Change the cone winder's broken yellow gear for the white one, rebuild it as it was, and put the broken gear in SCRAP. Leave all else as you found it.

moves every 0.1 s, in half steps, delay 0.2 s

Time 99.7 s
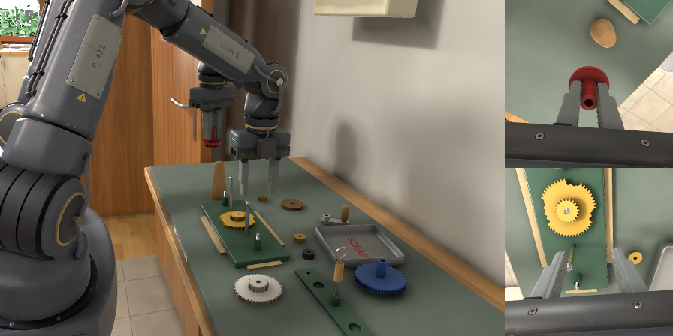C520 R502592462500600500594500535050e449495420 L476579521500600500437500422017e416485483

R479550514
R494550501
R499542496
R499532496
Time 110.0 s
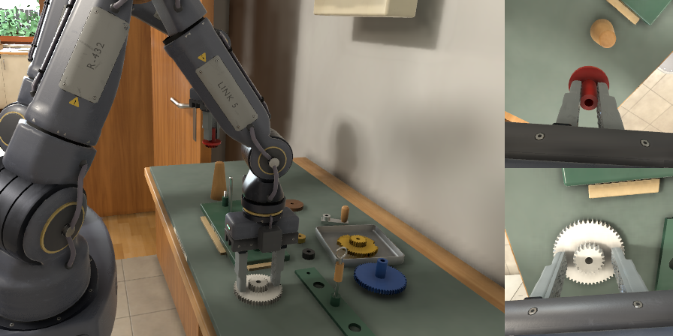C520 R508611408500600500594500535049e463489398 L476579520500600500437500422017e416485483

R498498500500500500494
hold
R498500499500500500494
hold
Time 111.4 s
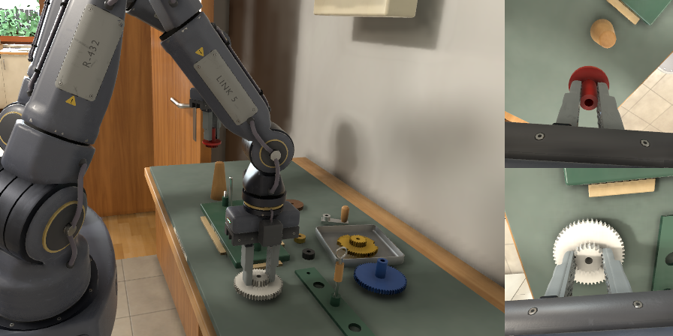C520 R508606410500600500594500535030e458486396 L476579520500600500437500422017e416485483

R479440594
R477452605
R476464609
R475470612
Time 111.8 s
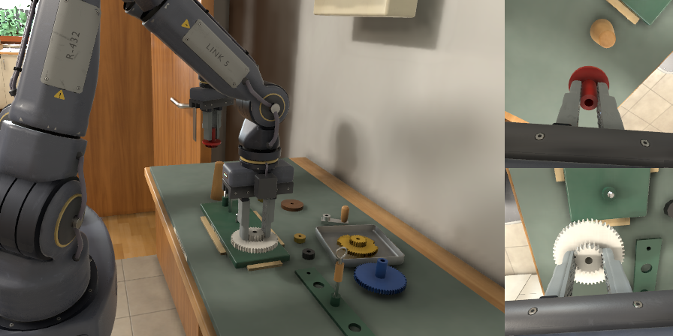C520 R505592426500600500594500535030e449485400 L476579520500600500437500422017e416486483

R474478610
R475484612
R477498603
R478512592
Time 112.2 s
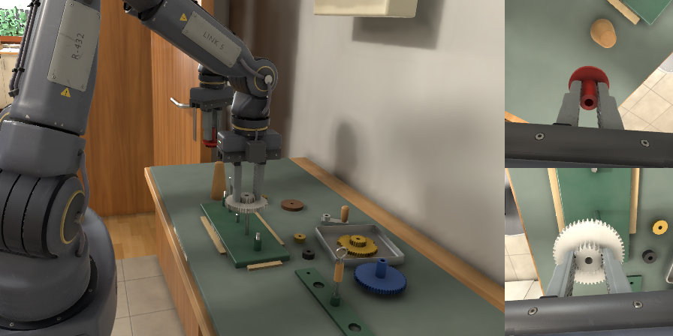C520 R500587450500600499594500535030e445489412 L476579521500600500437500422017e416485483

R487530561
R494546526
R499552502
R499546496
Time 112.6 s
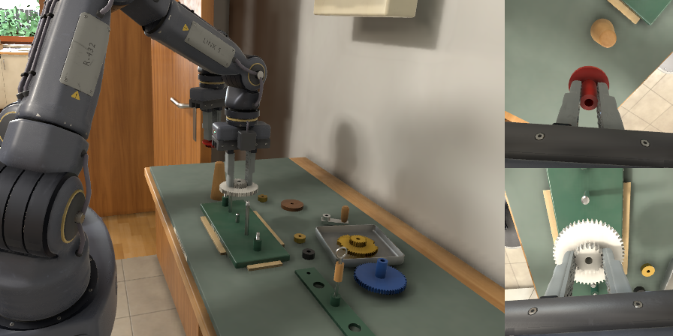C520 R496591467500600499594500535030e445495422 L476579521500600500437500422017e416485483

R499536496e503514520
R499526496
R499514496
hold
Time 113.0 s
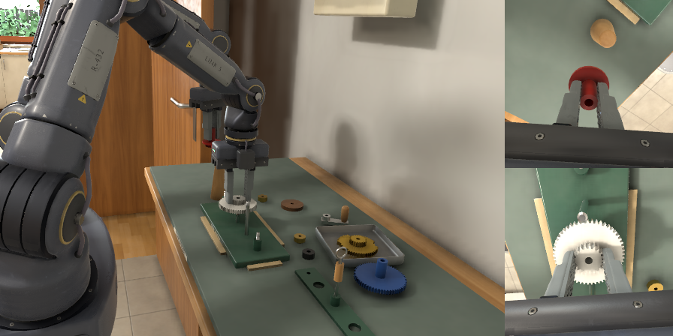C520 R496600467500600500594500535030e446498425 L476579521500600500437500422017e416485483

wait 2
R500498498
hold
R500502498
R500504498
R499506496
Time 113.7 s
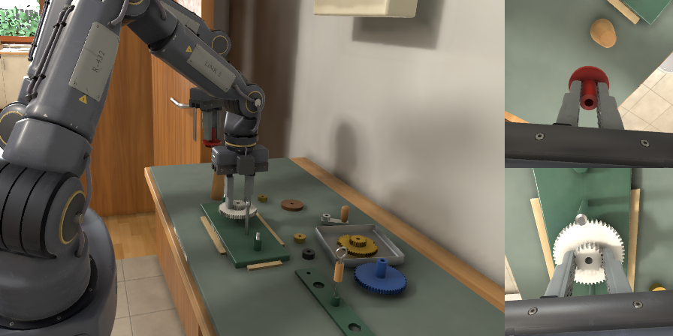C520 R497601467500600500594500535030e446499426 L476579521500600500437500422017e416485483

R499506496
R500508498
R500510498
R500514498
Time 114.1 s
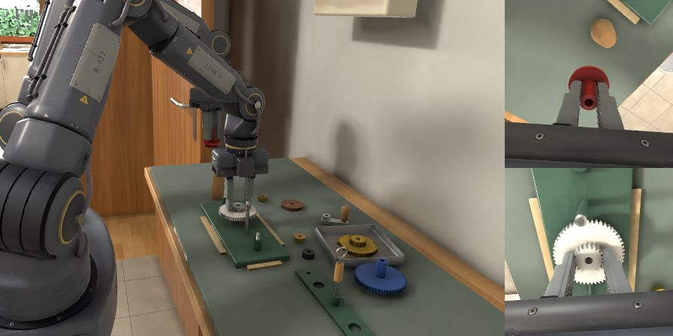C520 R497603467500600500594500535030e447499427 L476579521500600500437500422017e416485483

R500520498
R500520498
R500514498
R498506499
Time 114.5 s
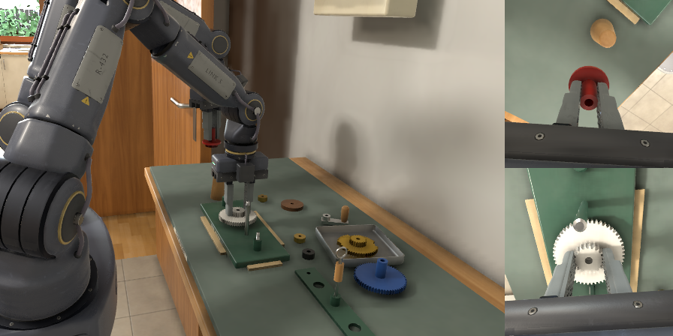C520 R497607467500600500593500535030e448501428 L476579521500600500437500422017e416485483

hold
hold
R500502498500502500520
hold
hold
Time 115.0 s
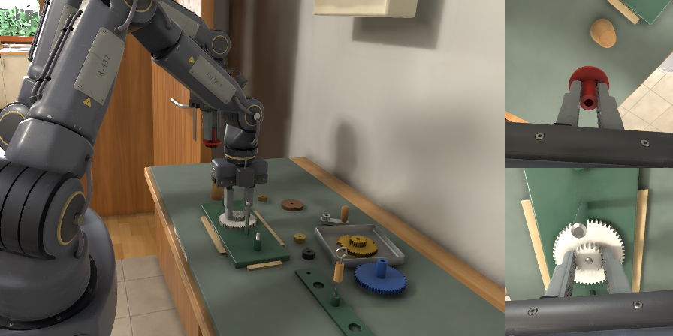C520 R497608467500600500594500535030e448501428 L476579521500600500437500422017e416485483

hold
hold
hold
hold
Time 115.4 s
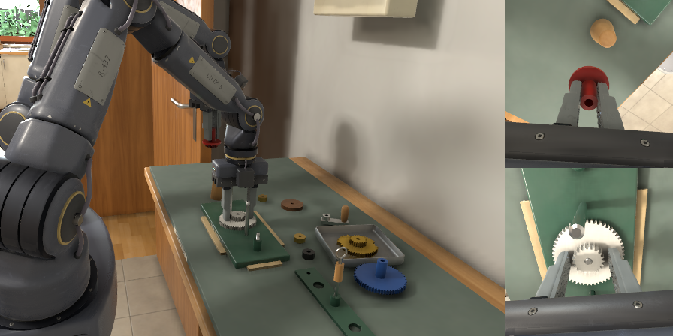C520 R497609467500600500594500535050e448501429 L476579521500600500437500422017e416485483

hold
R498490499
R498474499
R500454498
R500436498
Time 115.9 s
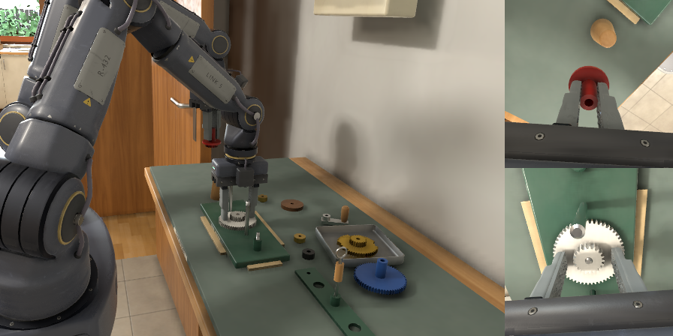C520 R496606467500600500594500535050e447500428 L476579521500600500437500422017e416485483

R512432489502498500494 L501498489
R530440474 L506496476
R555454457500500500500 L517494454500502502500
R571468445 L525494430500504502500
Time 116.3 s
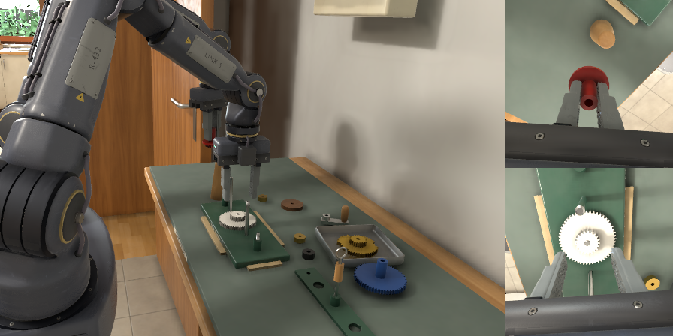C520 R499593465500600501594500535050e447495421 L477579519500600500437500422017e416485482

R581478438500500500494 L533496411500506500500
R583484436 L535496402
R583490436500500498494 L534500400498504500500
R583494436 L535502402498506500500
